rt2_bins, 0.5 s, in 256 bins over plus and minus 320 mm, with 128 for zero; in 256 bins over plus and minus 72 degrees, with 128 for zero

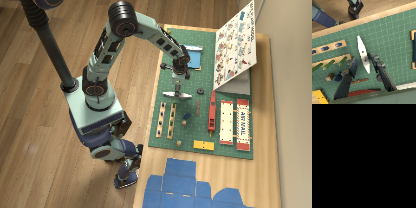R 401 -82 927, 0 0 -100, 56 83 0, 44. Base. Camera -35 -756 2176, 21 45 -87, 90 -44 -1

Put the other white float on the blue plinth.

0 128 129 117 128 128 128 219 128 128 128
